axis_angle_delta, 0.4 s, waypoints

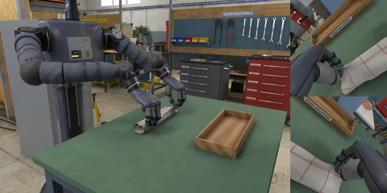R 637 33 900, 5 2 -100, 95 31 5, 0, tips 15 47 121, 21 56 125, 4 56 124, -13 52 122, -27 54 110. L 561 242 904, 5 1 -100, -97 -23 -5, 0, tips 15 -44 122, 20 -57 125, 4 -56 124, -12 -53 121, -28 -55 109. Base. Camera 1229 -480 1227, -74 61 -28, 63 77 0

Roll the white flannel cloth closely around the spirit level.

right position: 0.8 0.2 -0.7; rotation: 0.29 -0.95 -0.10 0.2; gripper: 1.4; thumb: 0.0 -1.5 0.3; index: 0.0 0.7 0.1; middle: 0.0 0.6 0.1; ring: 0.0 1.1 0.0; little: 0.0 0.8 0.0
left position: 0.7 0.2 -0.8; rotation: 0.03 -0.93 0.38 0.2; gripper: 0.5; thumb: 0.0 0.8 0.2; index: 0.0 -0.2 -0.1; middle: 0.0 -0.4 0.1; ring: 0.0 -0.7 0.0; little: 0.0 -0.7 0.0
base: 0.0 0.0 0.0
